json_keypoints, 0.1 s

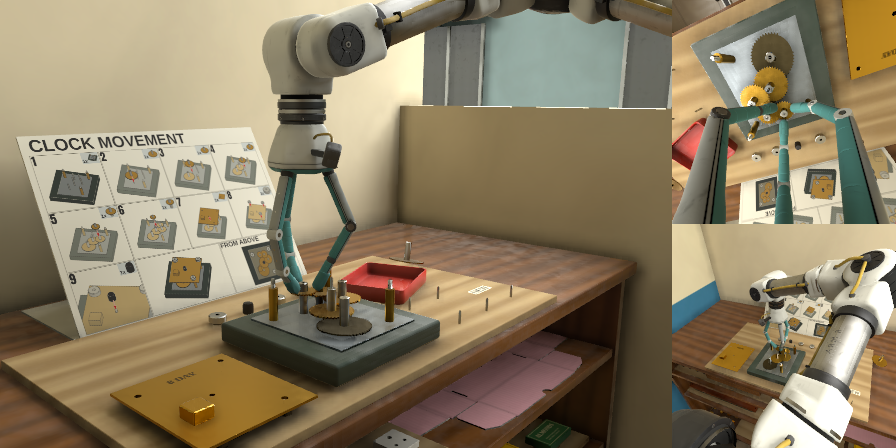R 591 11 86, 0 0 -100, 77 64 0, 23, tips 0 -18 199, 15 9 199, -15 9 199. Base. Camera 31 577 320, 65 -73 -20, -75 -67 0
{"arm": {"points": [591.5, 11.4, 205.9, 575.0, -2.2, 85.9, 607.9, 25.0, 85.9], "thumb": [0.0, -18.1, 199.5], "index": [15.3, 8.8, 199.3], "middle": [-15.2, 8.8, 199.2]}, "base": [0.0, 0.0, 0.000]}

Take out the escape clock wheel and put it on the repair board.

{"arm": {"points": [591.3, 11.1, 205.6, 576.3, -1.2, 85.6, 606.2, 23.5, 85.6], "thumb": [0.0, -13.3, 199.5], "index": [11.7, 7.0, 199.4], "middle": [-11.5, 6.9, 199.3]}, "base": [0.0, 0.1, 0.000]}
